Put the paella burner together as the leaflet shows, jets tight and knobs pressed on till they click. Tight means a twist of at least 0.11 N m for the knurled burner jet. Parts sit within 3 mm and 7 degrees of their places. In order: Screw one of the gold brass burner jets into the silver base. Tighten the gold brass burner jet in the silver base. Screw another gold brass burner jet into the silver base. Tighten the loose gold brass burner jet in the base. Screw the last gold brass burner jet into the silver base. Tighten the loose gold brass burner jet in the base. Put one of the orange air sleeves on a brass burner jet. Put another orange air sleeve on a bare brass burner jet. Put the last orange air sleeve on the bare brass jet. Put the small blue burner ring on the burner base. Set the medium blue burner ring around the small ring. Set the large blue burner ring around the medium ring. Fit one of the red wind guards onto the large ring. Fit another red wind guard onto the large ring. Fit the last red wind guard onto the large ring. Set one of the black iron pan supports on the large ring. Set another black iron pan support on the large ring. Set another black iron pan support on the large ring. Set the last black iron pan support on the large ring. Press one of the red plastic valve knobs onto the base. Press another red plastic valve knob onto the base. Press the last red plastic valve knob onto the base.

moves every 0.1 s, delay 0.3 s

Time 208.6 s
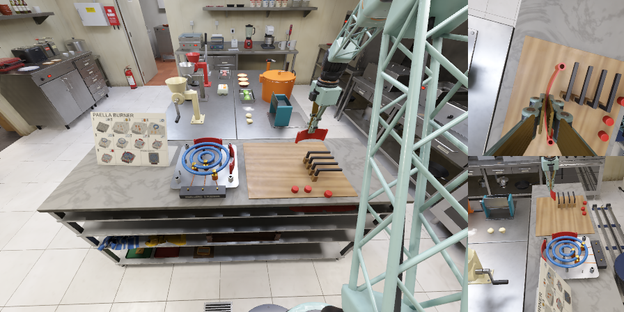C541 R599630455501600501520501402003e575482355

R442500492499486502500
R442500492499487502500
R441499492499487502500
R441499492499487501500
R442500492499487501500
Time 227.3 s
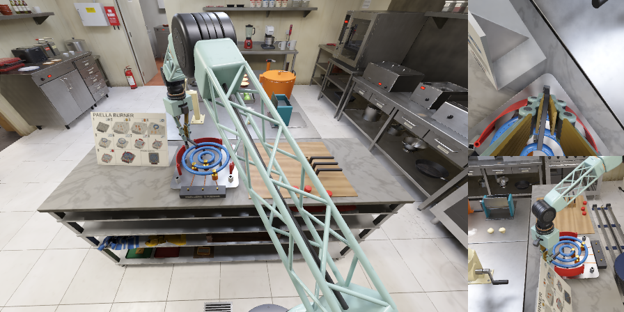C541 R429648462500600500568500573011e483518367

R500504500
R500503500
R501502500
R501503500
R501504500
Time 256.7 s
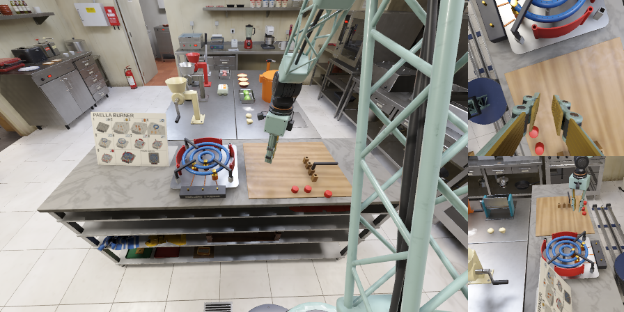C541 R548638409497600501536500593028e554463333

R556502507501490498500
R556503507501489498500
R556502507500489498500
R555502507500490498500
R555503507500490498500
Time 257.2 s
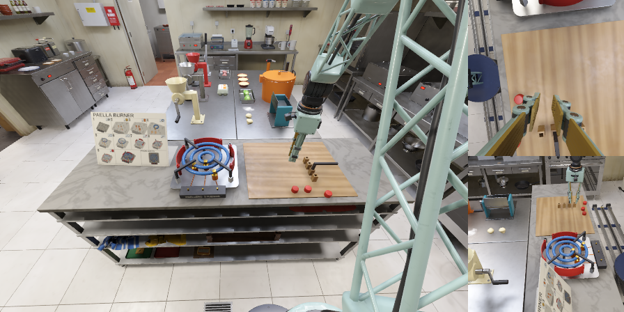C541 R577639412496600501518500598028e569466335

R550508505501491498500
R542514506501492498500
R527517503501495497500
R512517502
R502512501500499498500
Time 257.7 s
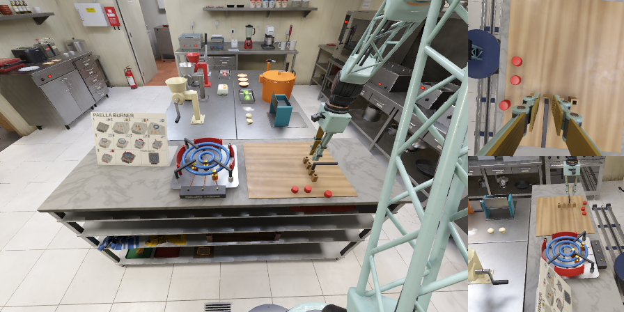C541 R604641416496600500500500600028e584471339

R500505501
hold
hold
R500509500500501499500
R501517499500501499500
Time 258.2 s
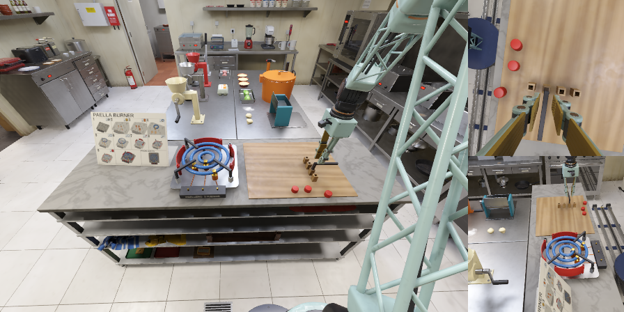C541 R609647416497600500496500600028e586474342

R500520499
R500515500
R499508500
R500504500
hold
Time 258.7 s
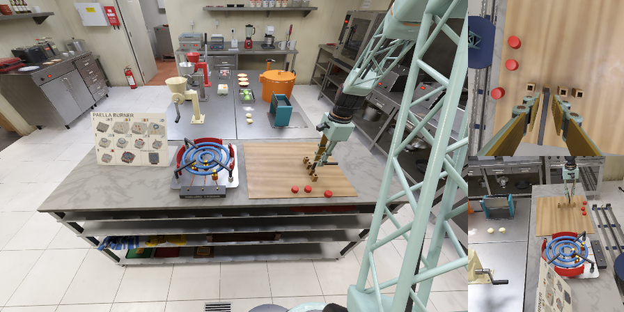C541 R609653416498600500497500600028e587477346

R500500500500500500472
hold
R500500500
hold
hold
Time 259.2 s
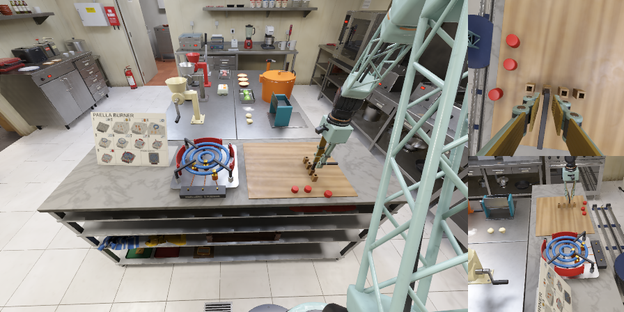C541 R609655416498600500497500600028e587477347

hold
hold
hold
hold
hold
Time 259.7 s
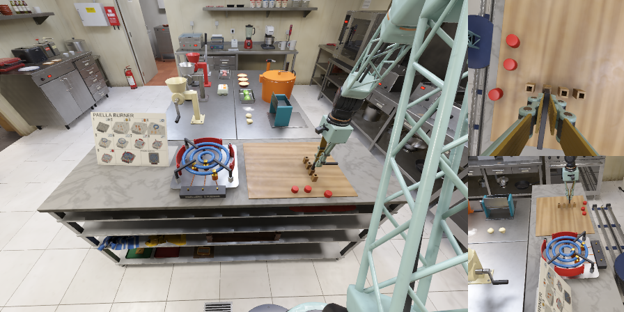C541 R609655416499600500497500600011e587477347

R500488500
R499474500
R495458501500501500500
R488454505501504500500
R471465512500515500500
R457481517499526500500
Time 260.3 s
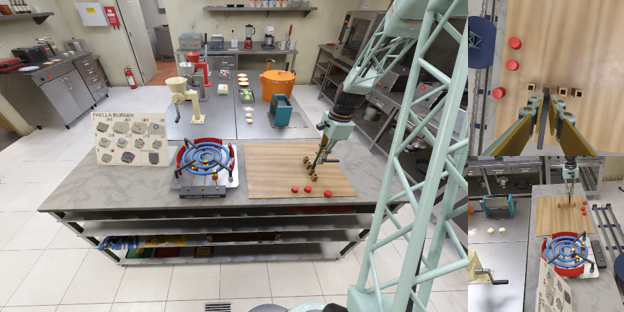C541 R609646416499600500497500600011e585473341

R449495522499531500500
R447498522499530500500
R447498523501530501500
R447499522501530502500
R447498522501530502500
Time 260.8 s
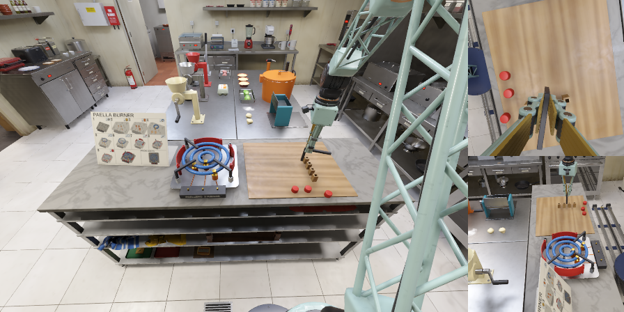C541 R588636425501600500538500592011e571470341

R447498522501529501500
R447499522500529501500
R447499522500530501500
R448499522501530501500
R448499522501530501500
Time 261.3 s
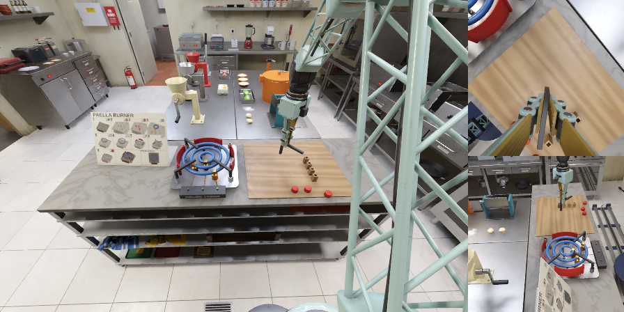C541 R561635436501600499580500560011e557473347

R448498522501529501500
R448498522501529501500
R447499522501530501500
R447499522501530501500
R447499522502530501500
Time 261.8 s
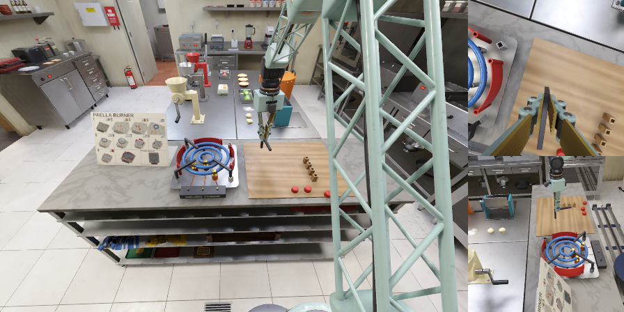C541 R534634447501600499599499510011e542479353

R448499522502529501500
R448498522501529501500
R449500522501529502500
R454506520501527501500
R462511516501523501500
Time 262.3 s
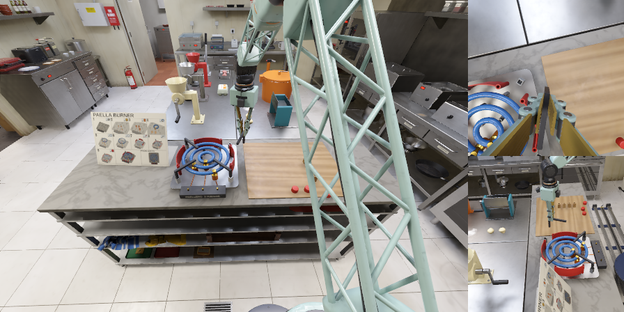C541 R507634458502600499591498458011e527487360

R477516510501513501500
R491516505
R499510501502500502500
hold
hold
